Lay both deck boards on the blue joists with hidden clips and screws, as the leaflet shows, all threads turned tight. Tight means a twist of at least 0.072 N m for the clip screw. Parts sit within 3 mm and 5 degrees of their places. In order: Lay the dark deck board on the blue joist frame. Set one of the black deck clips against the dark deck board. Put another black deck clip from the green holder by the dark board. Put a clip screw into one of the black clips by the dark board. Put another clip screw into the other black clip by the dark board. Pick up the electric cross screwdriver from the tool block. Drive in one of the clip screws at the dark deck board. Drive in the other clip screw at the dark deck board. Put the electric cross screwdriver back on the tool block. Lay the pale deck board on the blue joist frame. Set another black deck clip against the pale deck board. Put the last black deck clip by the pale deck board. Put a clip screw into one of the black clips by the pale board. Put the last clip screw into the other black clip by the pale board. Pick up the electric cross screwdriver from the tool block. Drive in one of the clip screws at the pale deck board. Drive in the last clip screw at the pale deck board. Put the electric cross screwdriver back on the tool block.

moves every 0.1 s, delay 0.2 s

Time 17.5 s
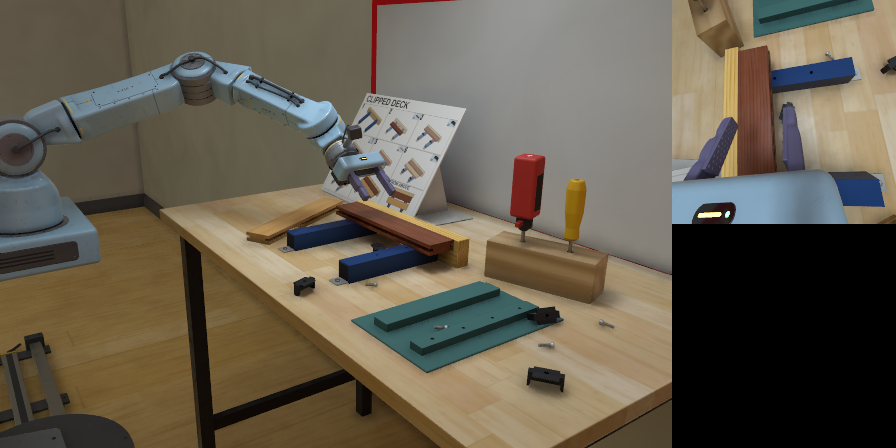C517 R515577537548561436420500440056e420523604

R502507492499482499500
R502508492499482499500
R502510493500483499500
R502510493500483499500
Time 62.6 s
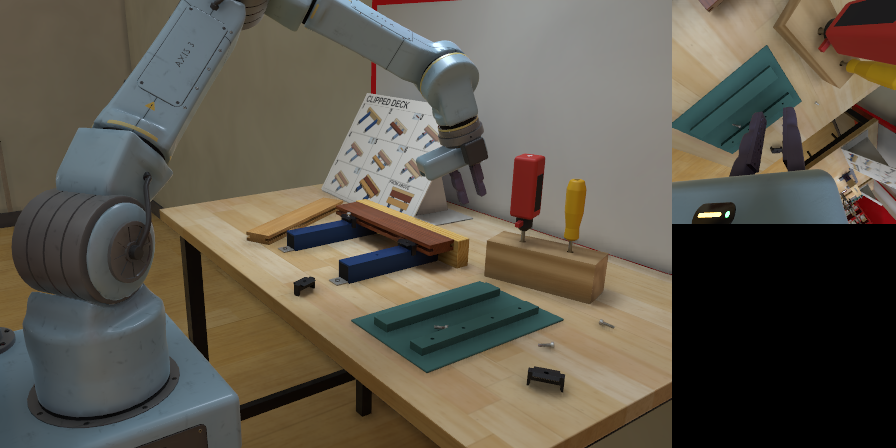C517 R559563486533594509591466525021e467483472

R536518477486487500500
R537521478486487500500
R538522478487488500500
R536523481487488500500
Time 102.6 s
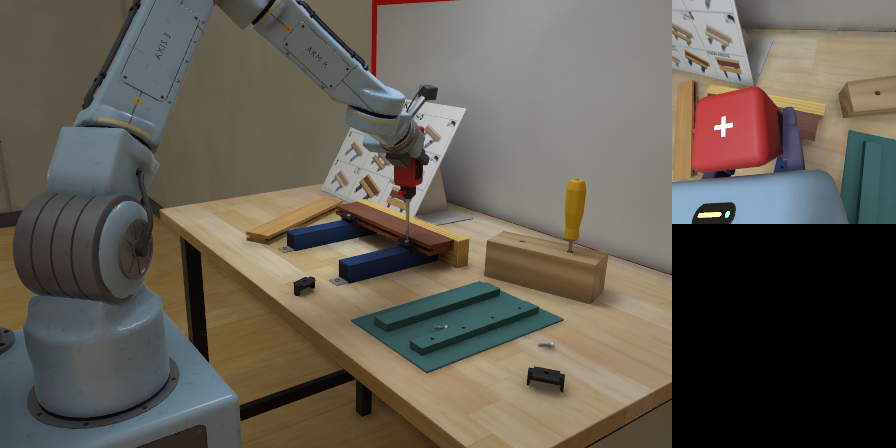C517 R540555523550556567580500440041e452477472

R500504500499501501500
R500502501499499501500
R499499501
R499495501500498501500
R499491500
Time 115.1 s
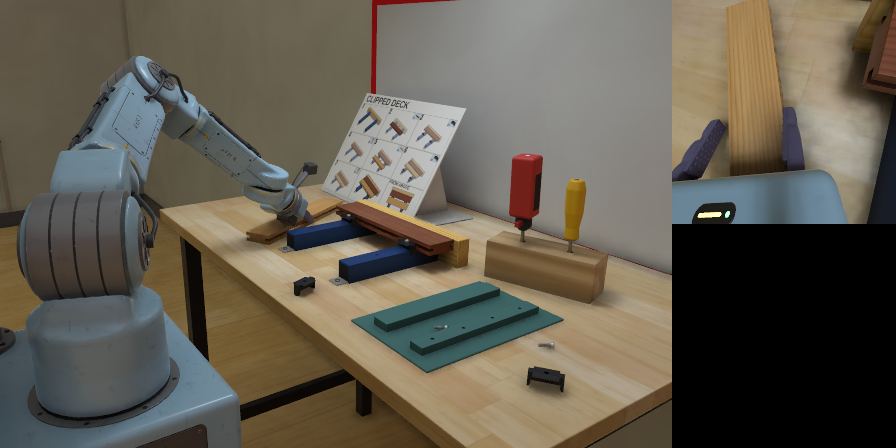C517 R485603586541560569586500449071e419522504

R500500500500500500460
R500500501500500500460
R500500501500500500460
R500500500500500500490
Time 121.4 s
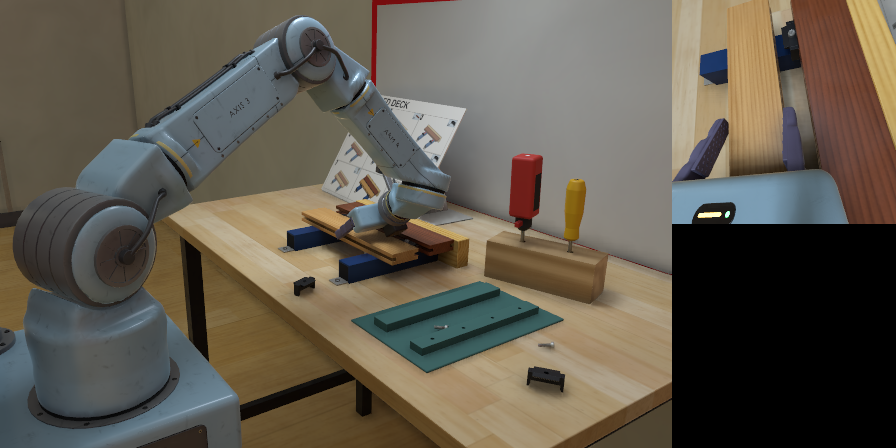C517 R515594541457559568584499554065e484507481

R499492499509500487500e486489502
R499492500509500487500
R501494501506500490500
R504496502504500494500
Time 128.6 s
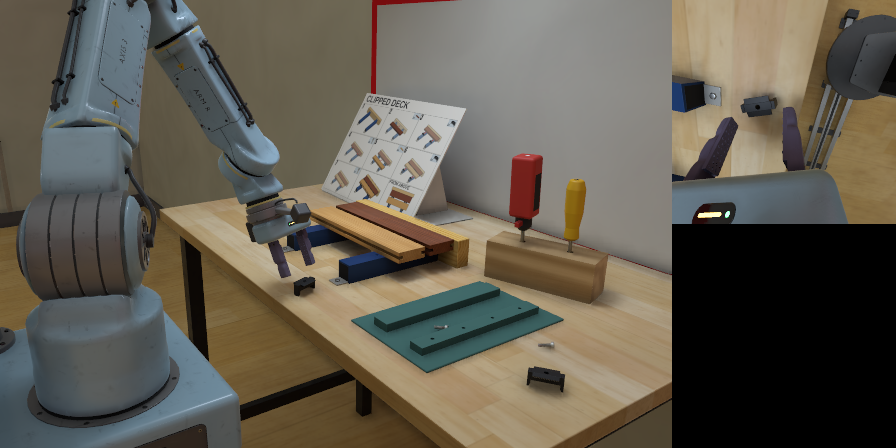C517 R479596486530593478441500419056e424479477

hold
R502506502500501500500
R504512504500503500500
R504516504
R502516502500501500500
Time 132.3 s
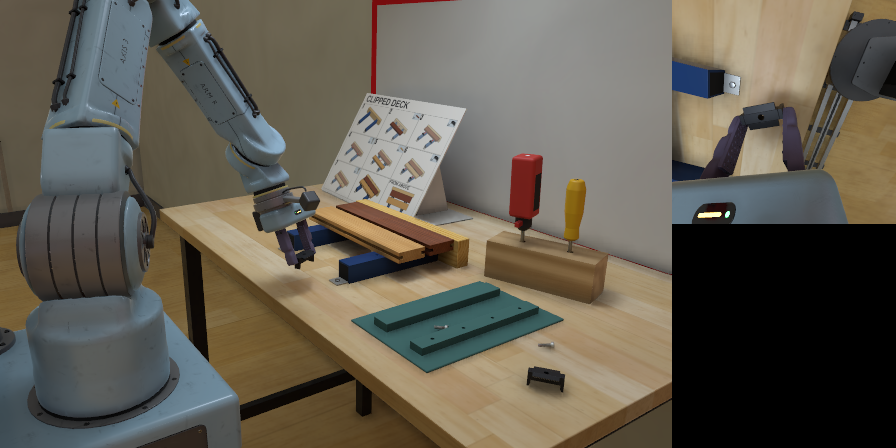C517 R482593492531593479446500416042e425479477

R504491531501481500500
R505493532501481500500
R505495533500480500500
R504497533500480500500
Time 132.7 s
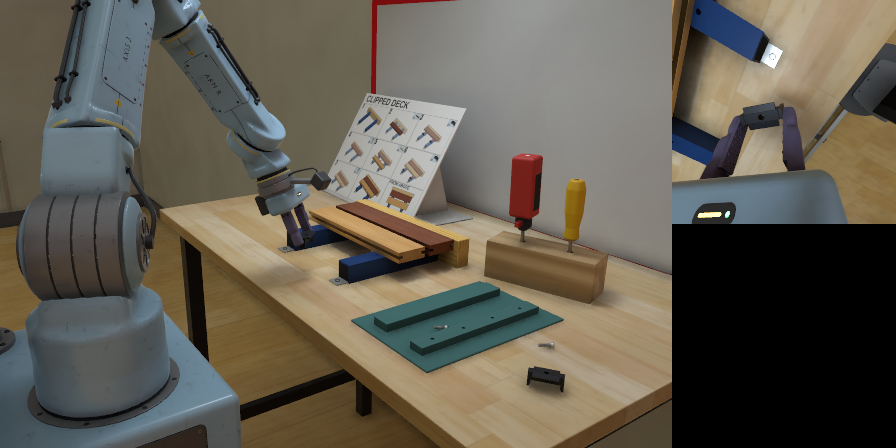C517 R484588506536593490474500404042e427478476

R504498532501481500500
R504500532501481500500
R504502532500481500500
R504504532500481500500
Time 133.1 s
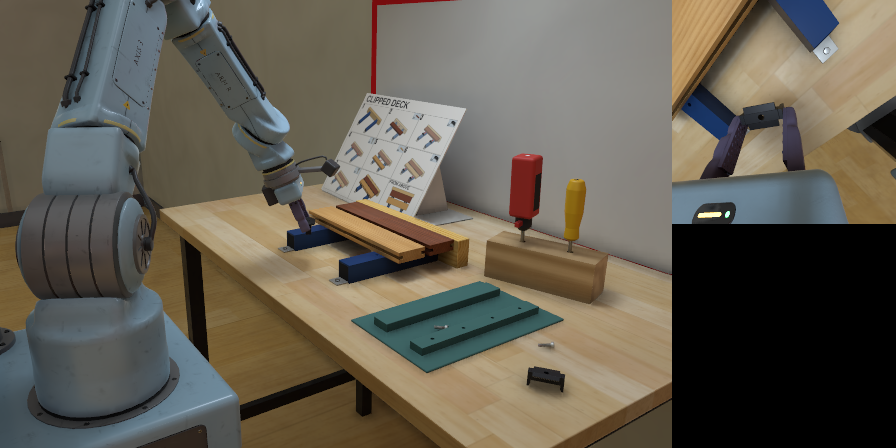C517 R486587520537593501503500400042e432479477

R504506532500481500500e513510509
R503507531501481500500
R503509529501482500500
R503510525501484500500
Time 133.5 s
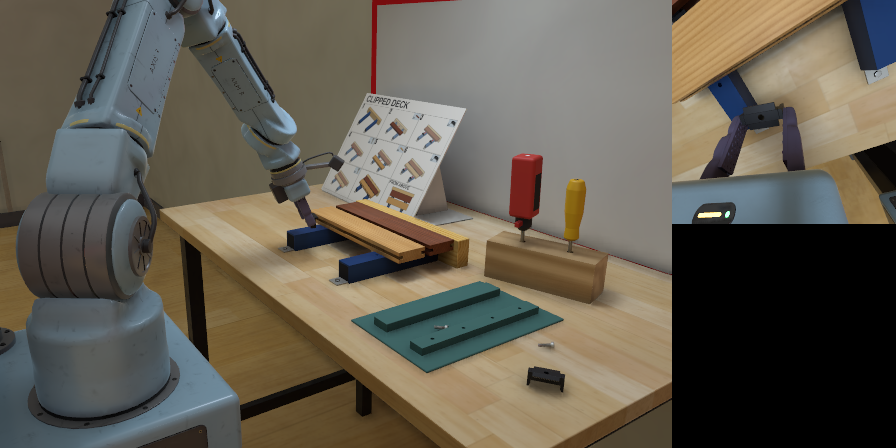C517 R488588533536593510528499404042e438482480

R502508519500488500500
R501505512500492500500
hold
R500501501
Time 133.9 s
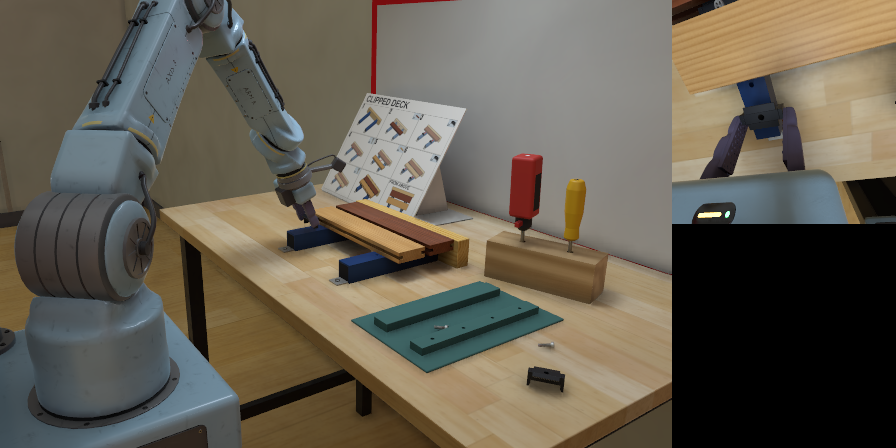C517 R489592544532593519551500414042e444487484

hold
hold
R502501503
R503503507
R503504508
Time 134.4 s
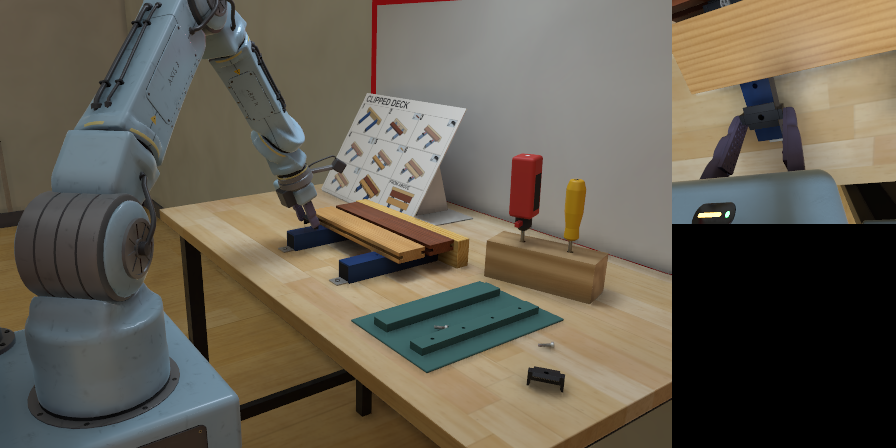C517 R489593545532593520553500415042e446488484

R503504507
R502505505
R501507502
R501507501
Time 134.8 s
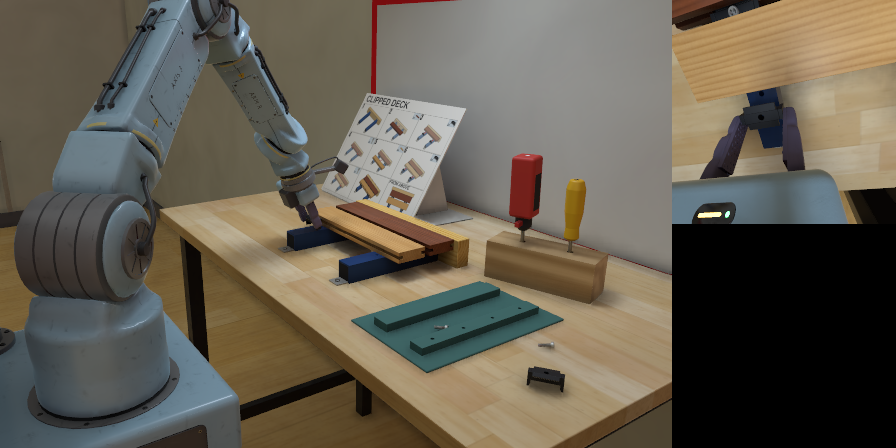C517 R490594548532593520553500415042e447490486

R502507501
R505505503
R507502504
R507502505
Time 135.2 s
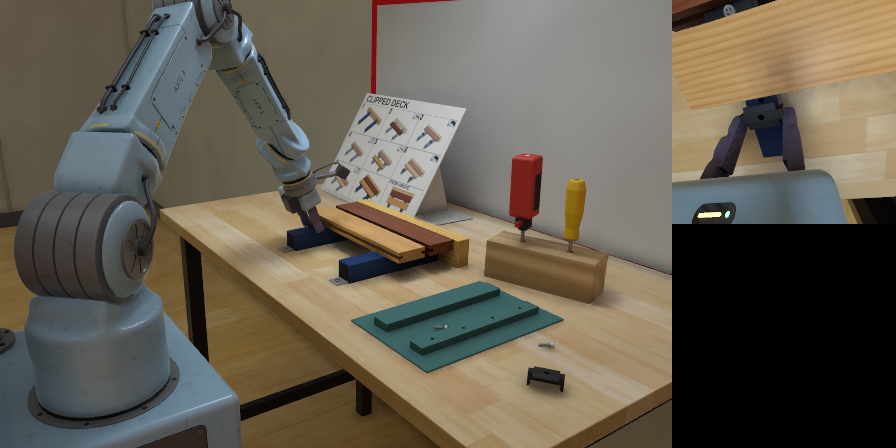C517 R491597549532593520553500415042e448493487

R506502504
R505502503
hold
hold
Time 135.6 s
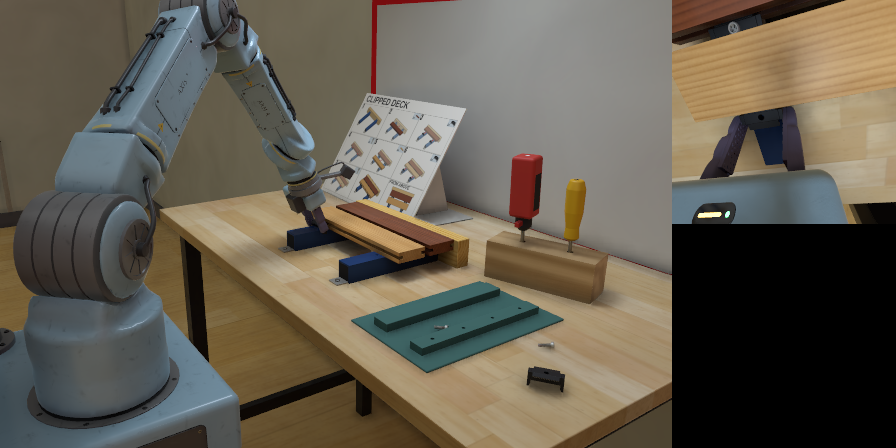C517 R494597550532593520553500415042e450494488

hold
R500501501500500500511
hold
hold
R500500501
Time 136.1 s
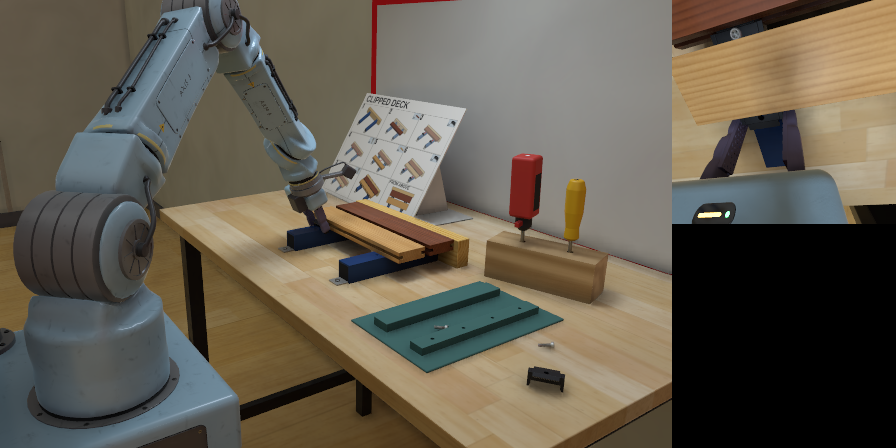C517 R494597551532593520553500415044e450494488

R500500500
R500500499
R501499498
R499497496
R495494494
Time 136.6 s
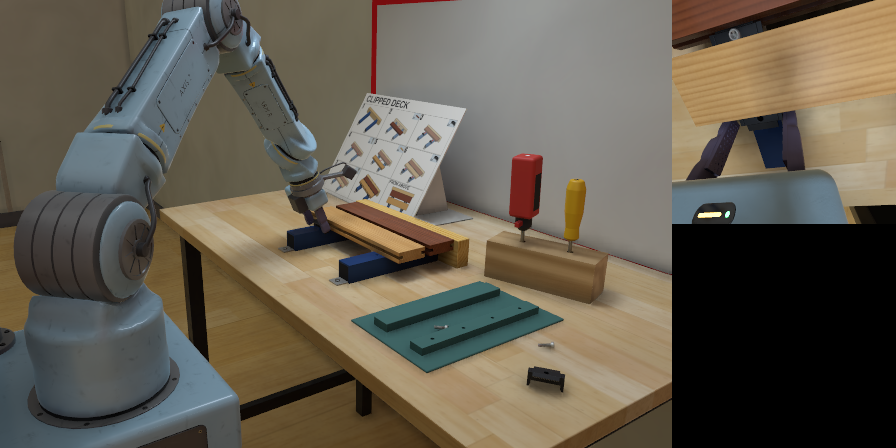C517 R494597551532593520553500415054e450494488

R492488493
R491483493
R494484494
R497489496
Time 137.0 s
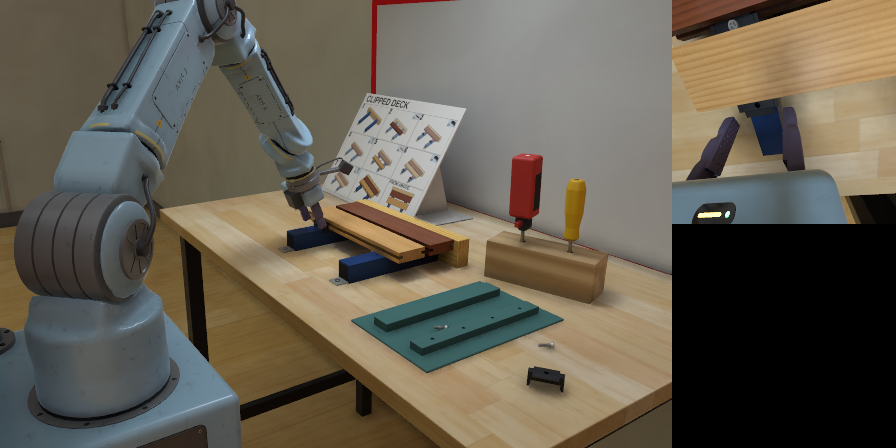C517 R492594548532593520553500415054e449491486

R499494498
hold
hold
hold
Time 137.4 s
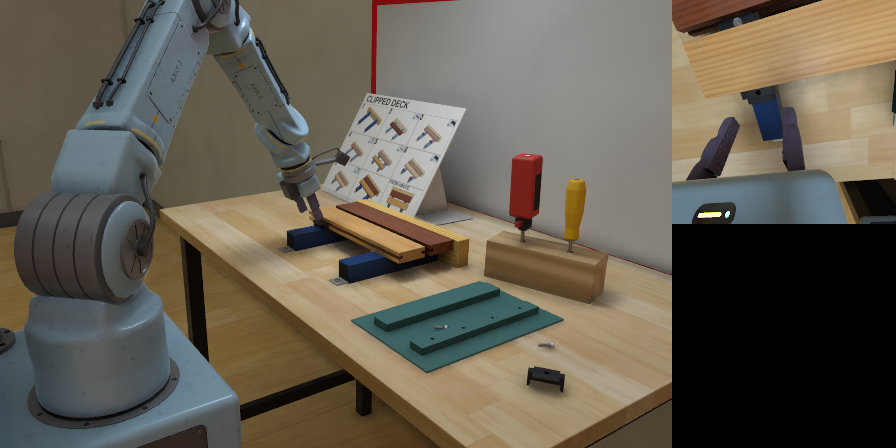C517 R491589546532593520553500415054e447487483

R502501494500500500503
R503501486501499499500
R506501474502497498500
R508501463503496497500
R512501455504495497500
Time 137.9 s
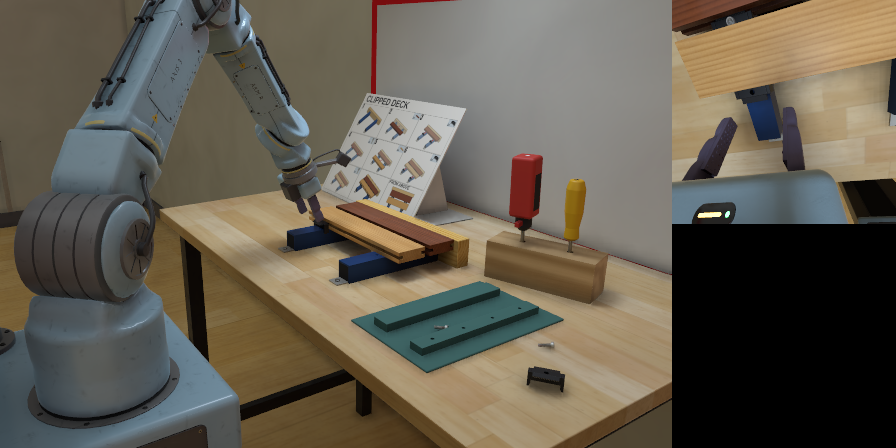C517 R491590544532592521553500415057e447485482

R513502451504494497500
R515502450503495497500
R515502451503495497500
R517502450504495497500e510491487
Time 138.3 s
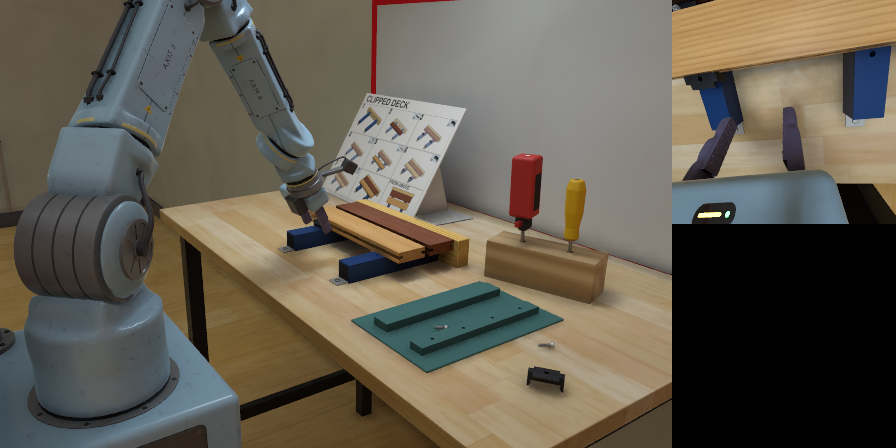C517 R496590525534590528560502420057e447478474

R519503451504495496500e516494488
R520503452504494496500e520496488
R521502452504494497500
R522502453504495497500
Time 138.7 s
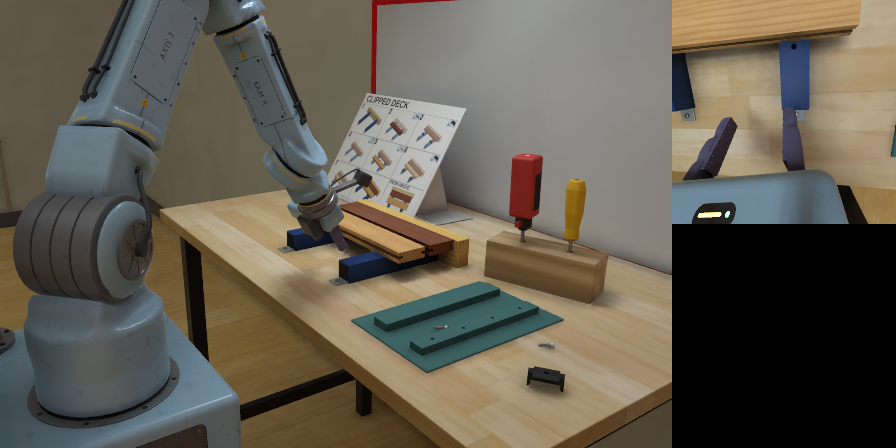C517 R503591503536586536566504425057e451474468

R523502454503495496500
R524503454503494497500
R526502453504495497500
R527502455504495497500
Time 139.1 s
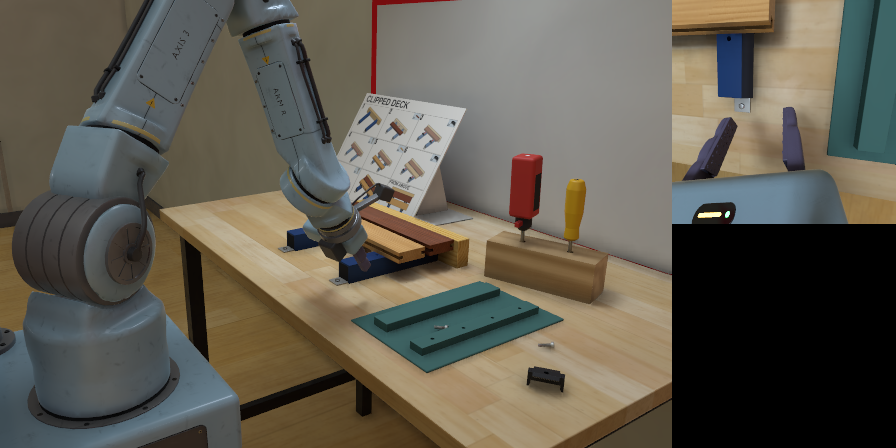C517 R511592485537582543572504430057e463474463

R527503456503494496500
R529503457504494496500
R530502457504495497500
R532502457504495497500
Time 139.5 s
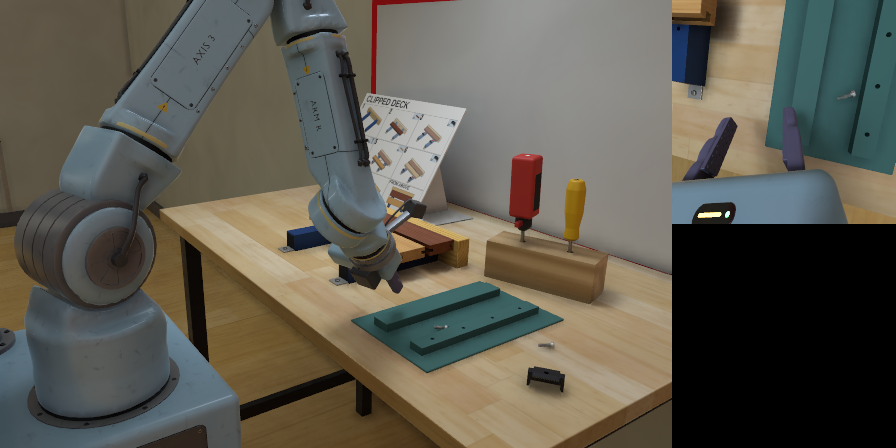C517 R523593463537577552578504438057e480477454

R532502458504495497500
R533502459504495497500
R534501460504494497500
R536502461504494496500
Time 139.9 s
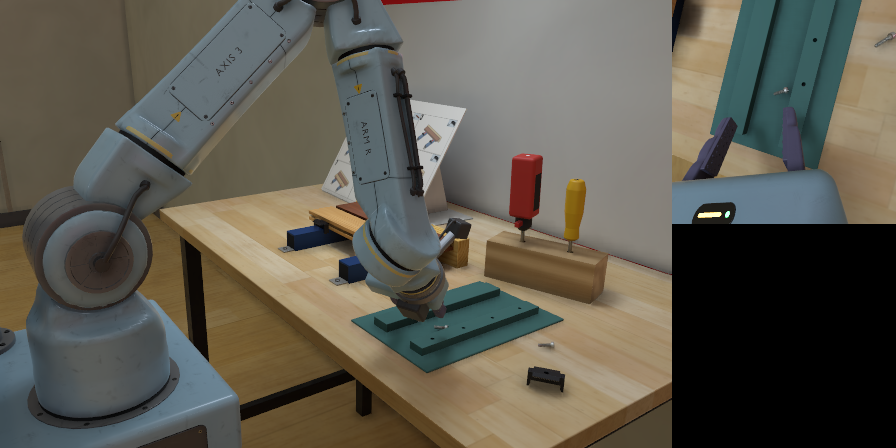C517 R537594444536572560583504445057e497483441

R536502463503495496500
R536502464503495497500
R537501465504495497500
R536501468504495497500
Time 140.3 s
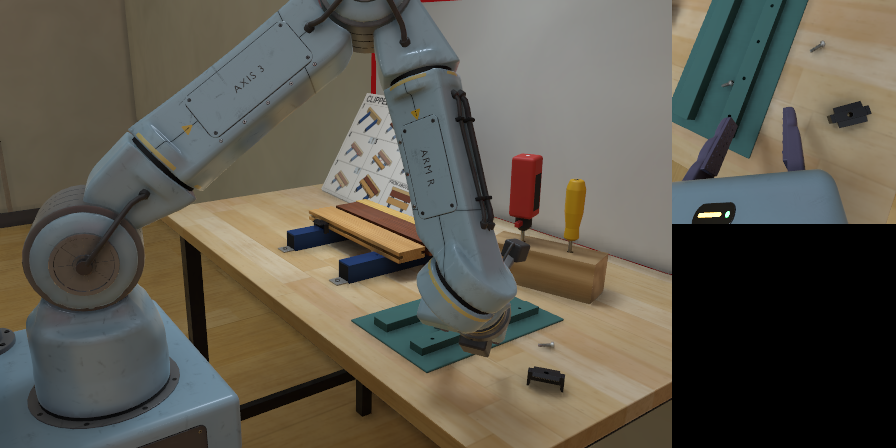C517 R550594429535567566587502452057e509490426

R532501472503496497500
R523501480502497497500
R515501488502498498500
R507500495
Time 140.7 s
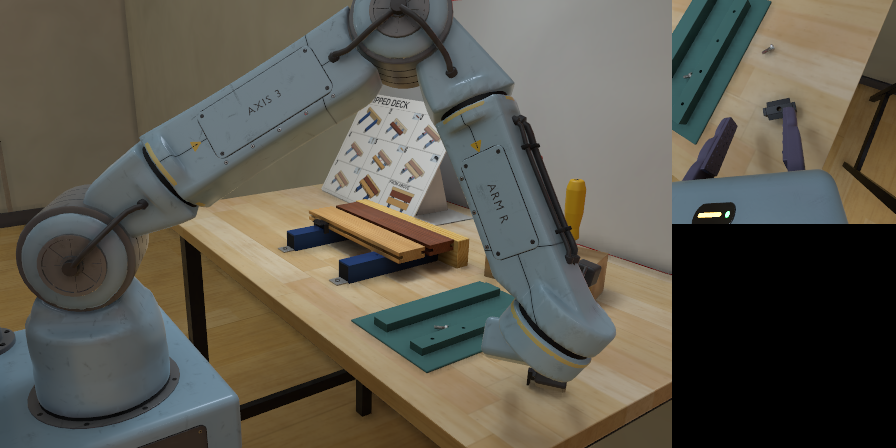C517 R567595413532561572591501459057e517499413

hold
R500500501
hold
hold
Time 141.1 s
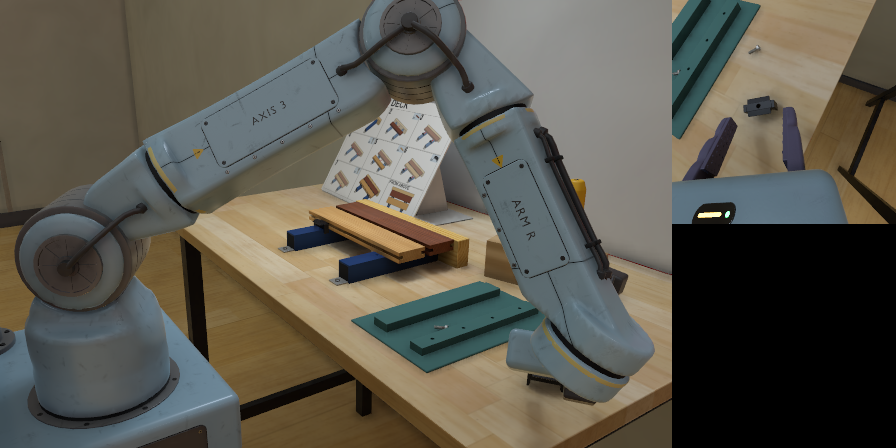C517 R571595410531559574592500461057e519501409

hold
R499503503
R498507506
R498511509
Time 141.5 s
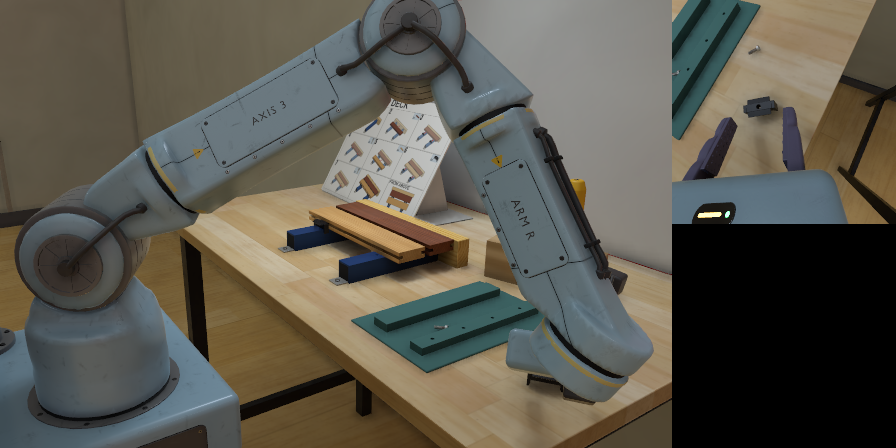C517 R571595410532559574592500461057e519501409

R499514510
R500514508
R500512506
R498508504e503506506
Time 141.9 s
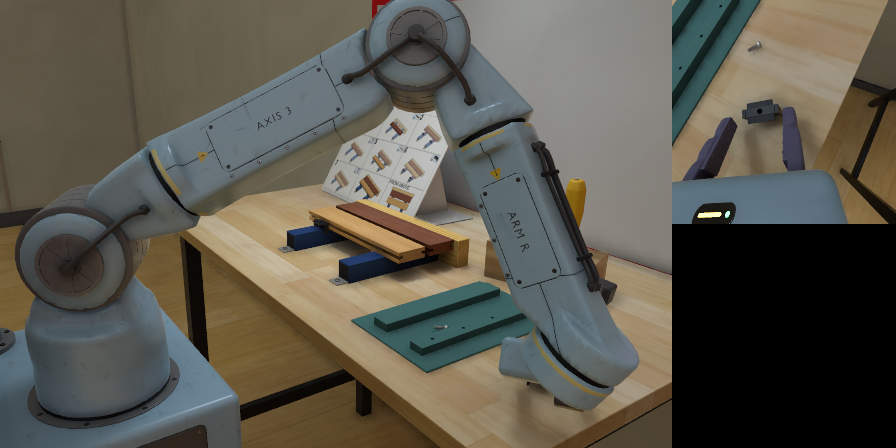C517 R570600414531559574592500461057e520504411

R497503503
R498500501
R499500500
hold
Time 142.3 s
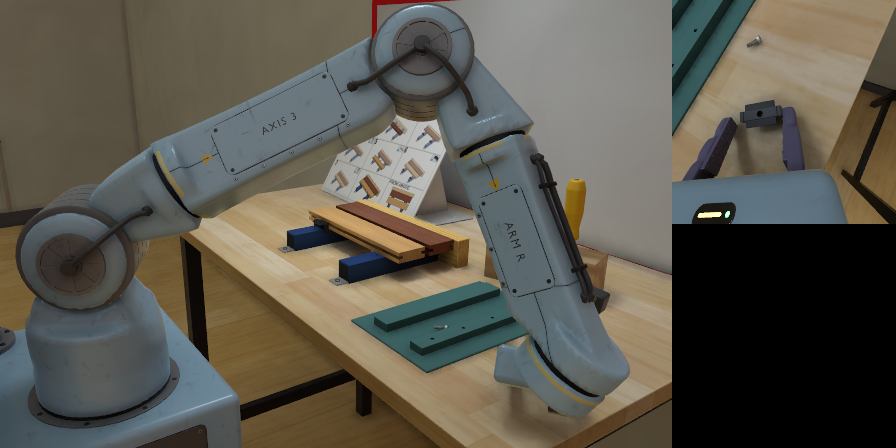C517 R570603415532560574592500461057e522506413

R500500500500500500460
R500500500500500500460
R500500500500500500460
R500500500500500500460
R500500500500500500490
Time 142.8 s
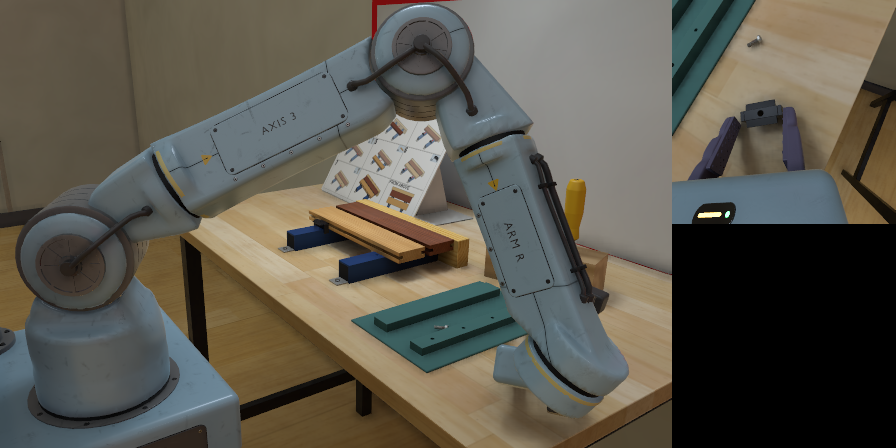C517 R570603415532560574592500461047e522506413

R500500500500500500490
R500500500500500500490
hold
hold
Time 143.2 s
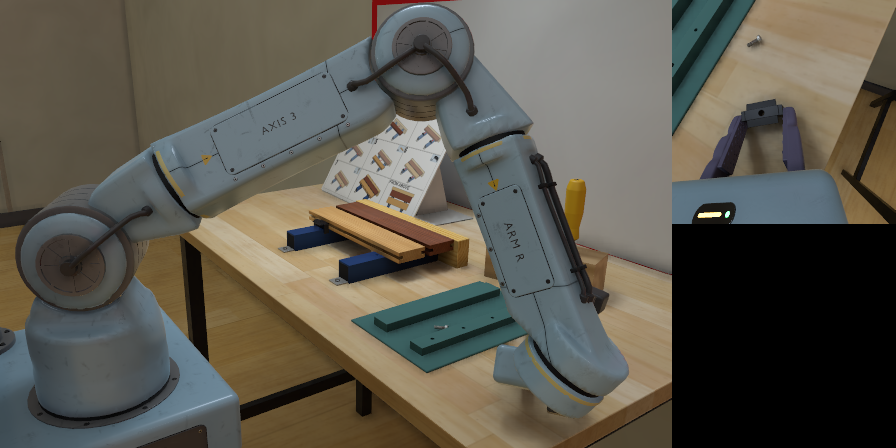C517 R570603415532560574592500461043e522506413

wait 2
R500496500
R500491500
R500485500
R500482500
R500484500
R500489500
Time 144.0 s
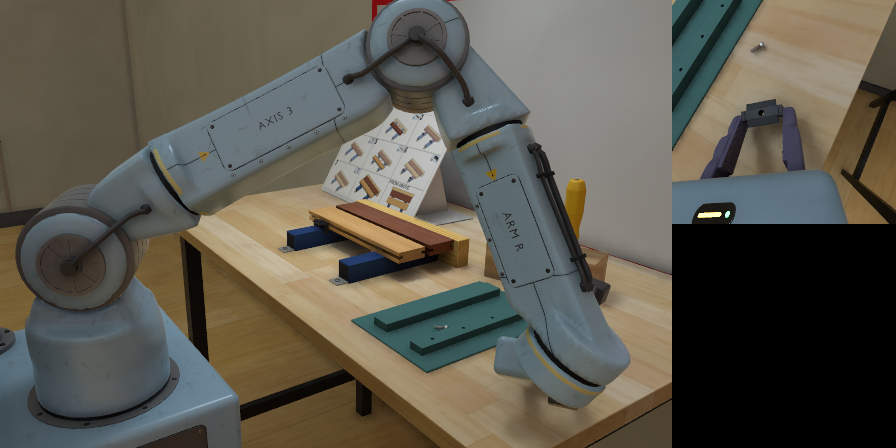C517 R570599415532559574592500461042e520504413

R500495500
R500498500
hold
hold
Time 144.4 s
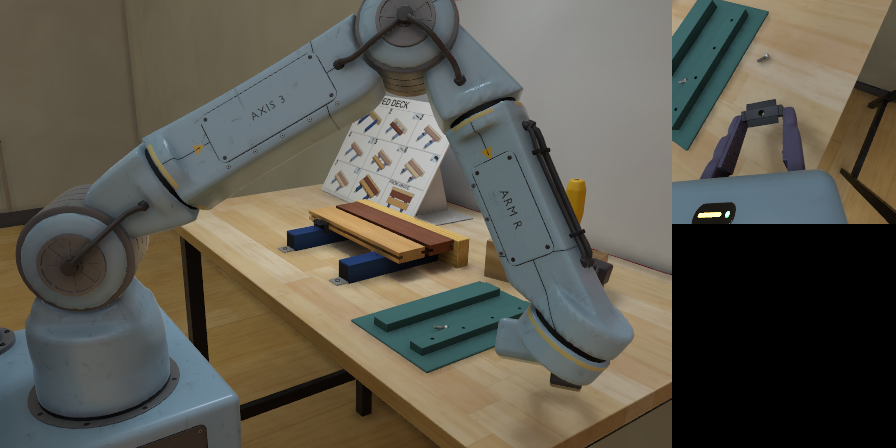C517 R570595415532560574592500461042e518500413

R497497505500501500500
R493494511500503500500
R487489522500505500500
R481486531500506500500
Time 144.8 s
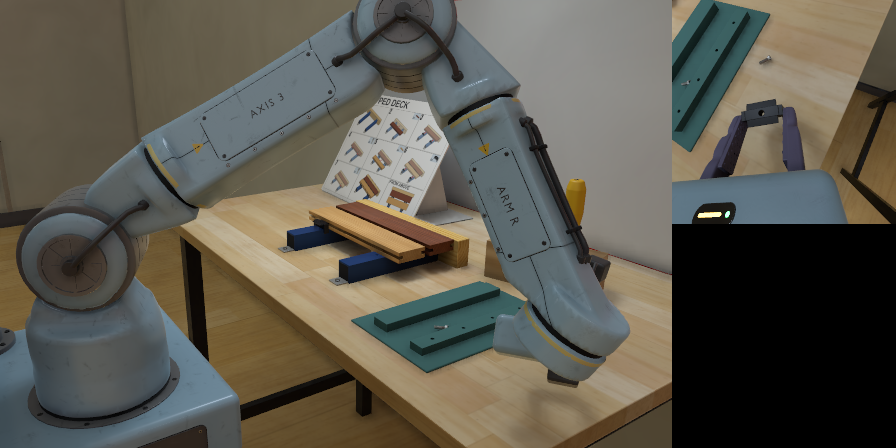C517 R569593417533559574592500460042e517499414

R476485539500507500500
R474486542500508500500
R474488543500509501500
R473490544500509501500e470480532
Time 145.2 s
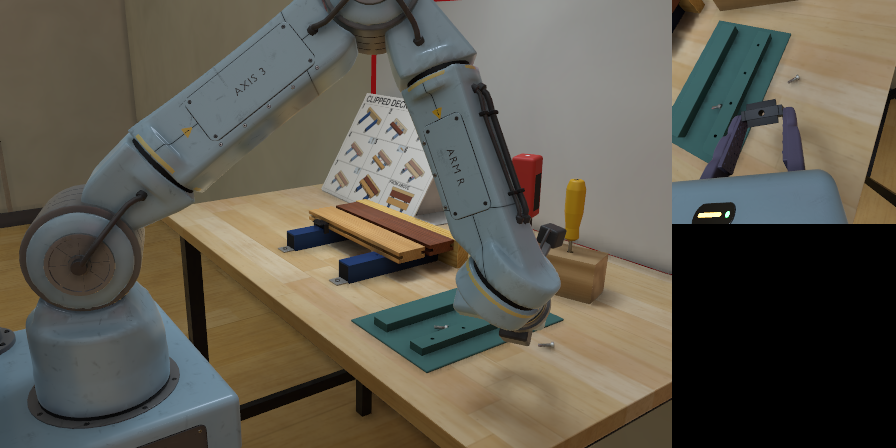C517 R560588431540559570587500451042e509490423

R472492545500508500500
R472494545500508499500
R473496543500509500500
R473498544500509500500
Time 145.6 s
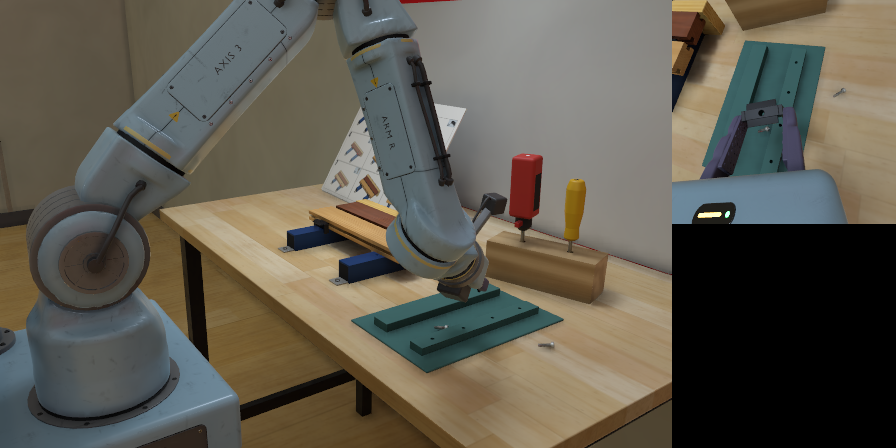C517 R548584450548560564580500440042e496480436

R472501545500508500500
R472503544500508500500
R472504545500508500500
R472506544500508500500
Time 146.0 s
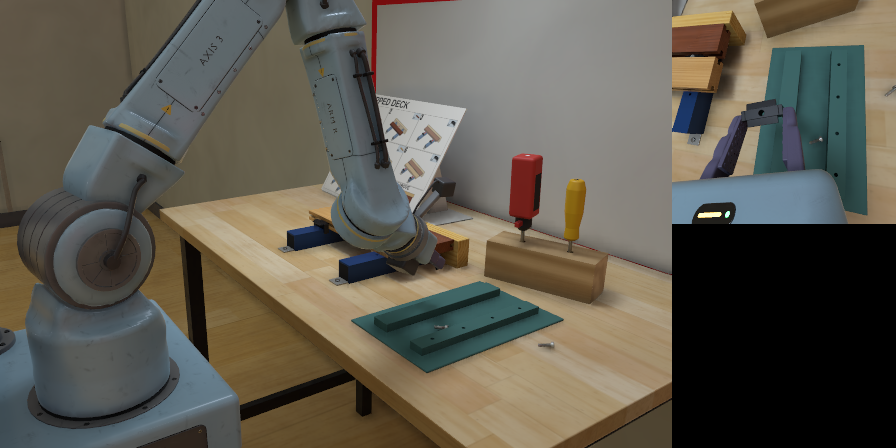C517 R537583470556560557571500430042e483476449

R473509544501509500500
R473511543500509500500
R475513539500508500500
R478513534500507500500
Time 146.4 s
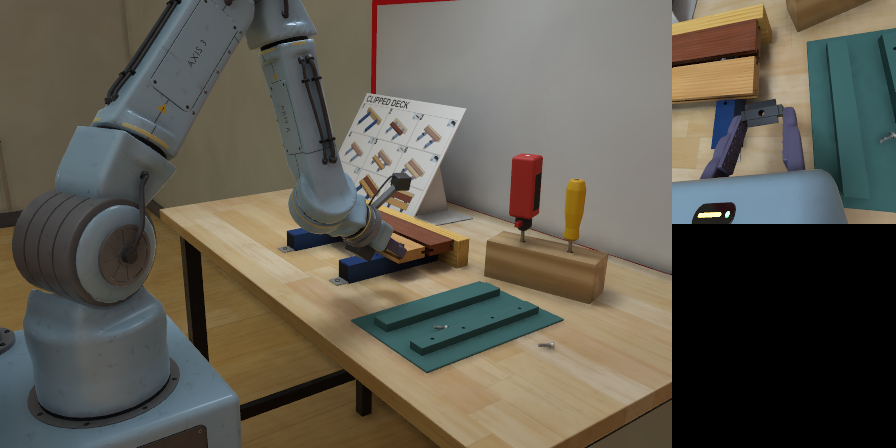C517 R525587489563560550562500421042e469478465

R484511525500505500500
R490507515500503500500
R496503507
hold
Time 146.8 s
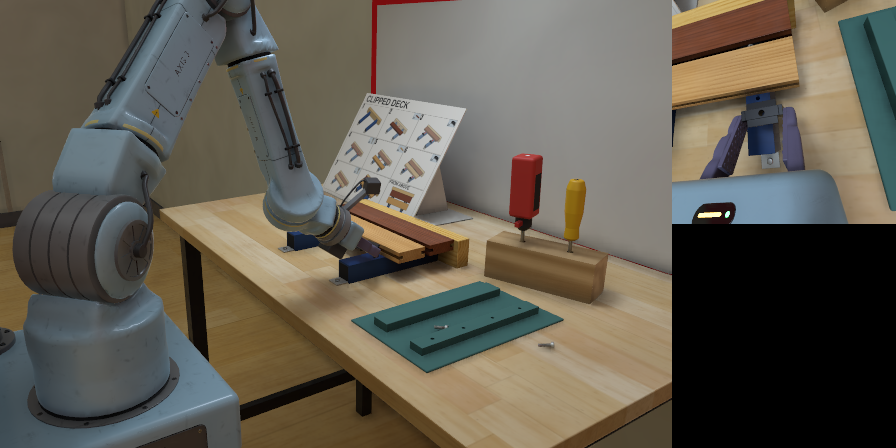C517 R516592502567560543554500416042e455484478

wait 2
R501502503
R503503507
R504503509
R504503507
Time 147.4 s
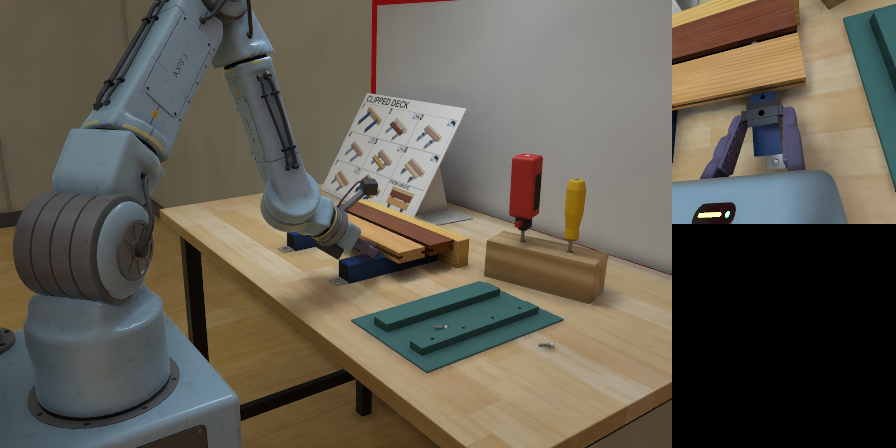C517 R516592503568560543554500416042e453485480

R502506504
R501507502
R501507501e505506504
R503507501e506506504
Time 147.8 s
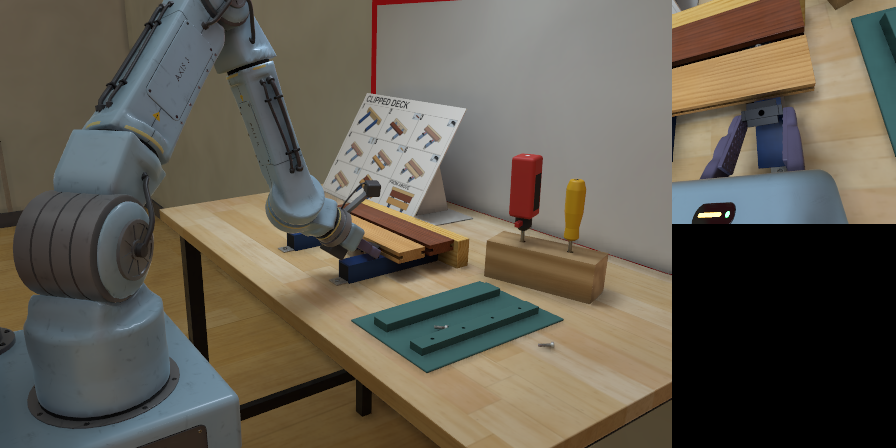C517 R517594506568560543554500416042e454487482

R505506503500500500500e506506503
R507502505e504503501
R507502505e504503500
R507502505
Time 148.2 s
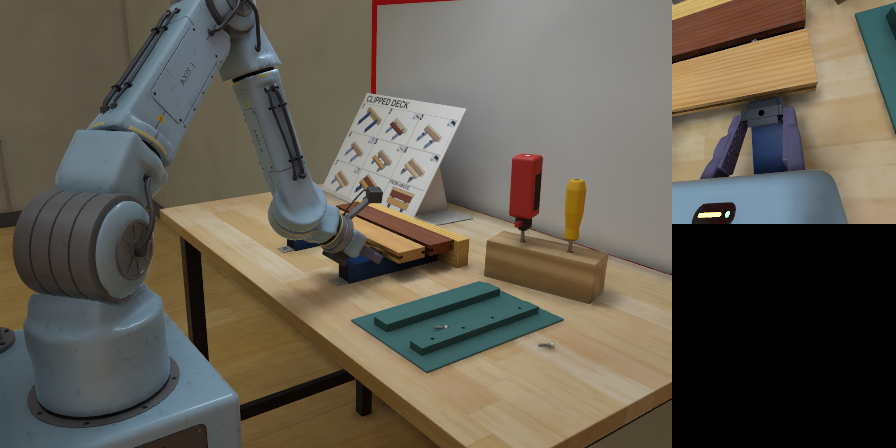C517 R519597507568559543554500416042e456490483

hold
hold
hold
R501501501
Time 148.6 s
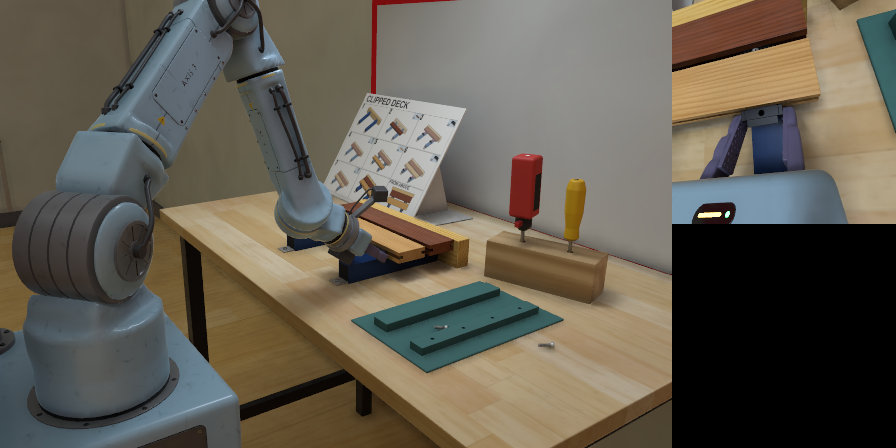C517 R521597509568559543553500415042e457490483

R500500500500500500511
hold
hold
hold
hold
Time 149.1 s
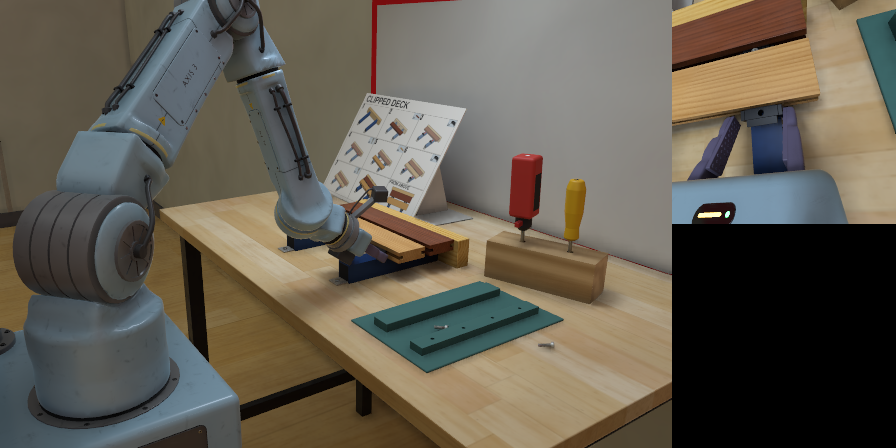C517 R521597509568559543553500415054e457490483

R501500499
R501499498
R499497496
R495494495
R492488493
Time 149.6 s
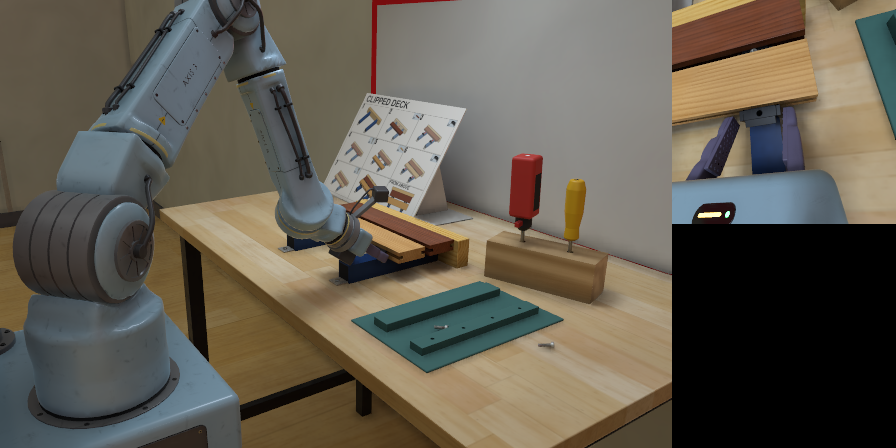C517 R521597508568559543553500415054e457490483

R491483492
R494484494
R498489496
R500495499
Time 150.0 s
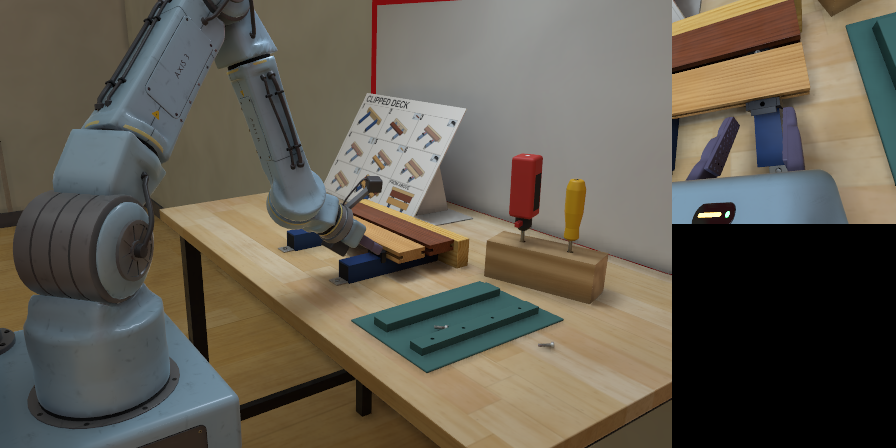C517 R518592505568559543554500416054e454485479

hold
hold
hold
R501500497500502502470
R502500494500504503500
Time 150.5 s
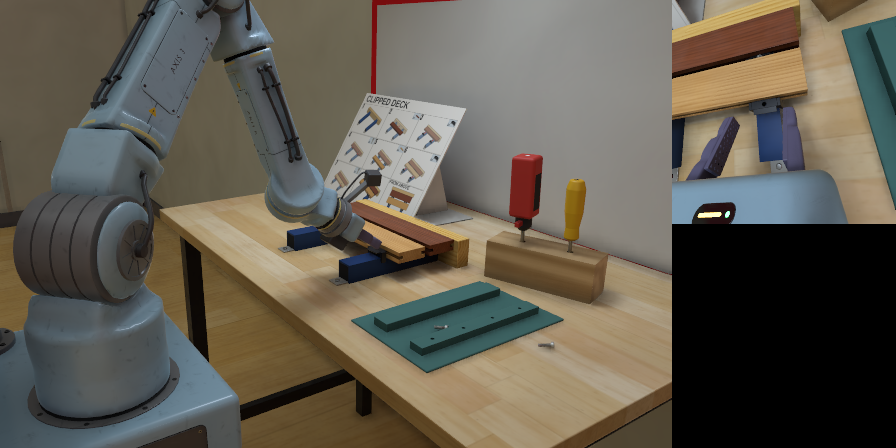C517 R518589505568559543553500415054e453483477

R504500488501508506500
R507501483501511509500
R509501480501513511500
R508501479501514511500
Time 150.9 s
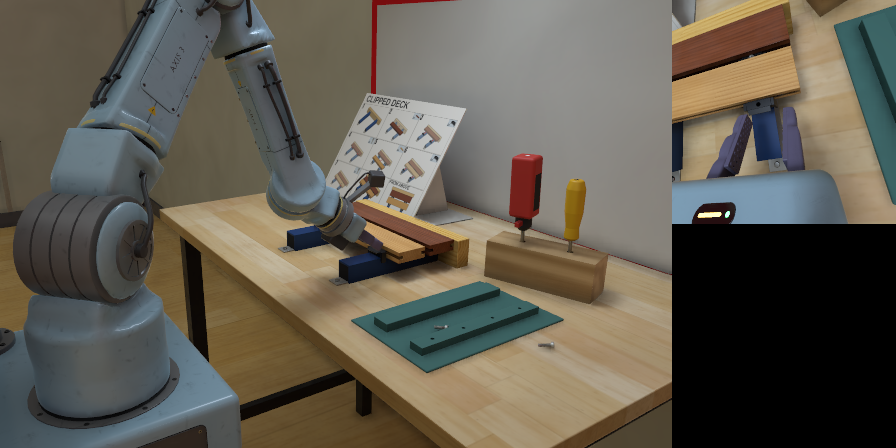C517 R518589503568562540550502413038e454481476

R508501478501515512500
R508501479502515512500
R509501479502515512500
R508501479501515511500
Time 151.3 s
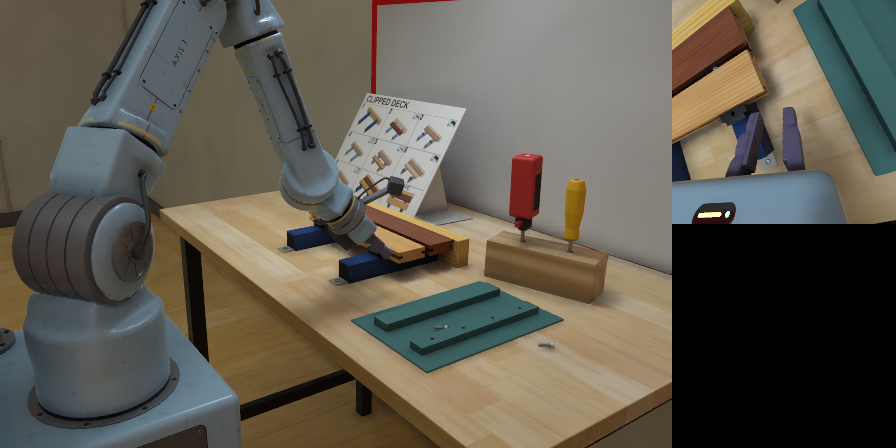C517 R522589493563573526527511404024e457478470

R508500478501515512500
R508500478501515512500
R508500478501515512500
R507501479501514512500
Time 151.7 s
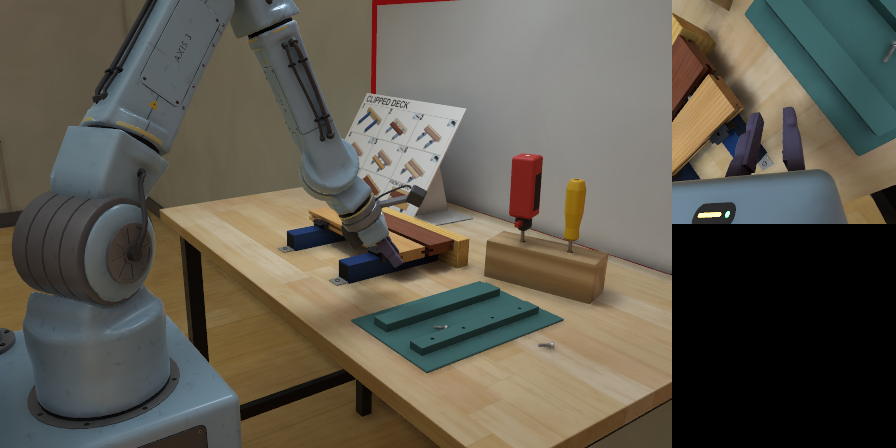C517 R525590483554583515503516401024e462475465

R508500479501514511500
R508500479501515511500
R507500480502515512500
R507501479502515512500e513501493
